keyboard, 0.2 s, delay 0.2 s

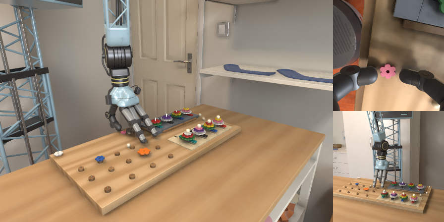R -163 341 765, 0 100 0, 81 0 -59, 31, tips 0 -28 158, 30 125 157, 0 26 161, -30 124 157. Camera 373, 0 32 95, 100 1 0

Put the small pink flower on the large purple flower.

-
